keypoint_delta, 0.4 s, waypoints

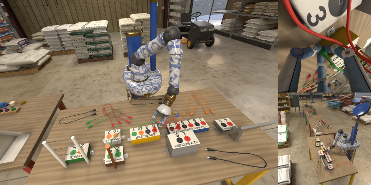R 85 676 537, -42 80 -43, -57 -60 -56, 13, tips 0 -17 148, 9 4 146, -17 -2 146. Base. Camera 714, -3 60 80, 100 6 0

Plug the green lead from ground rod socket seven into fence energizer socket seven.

R493504491489489490504504505t500507498i499501499m509507499 B500500499
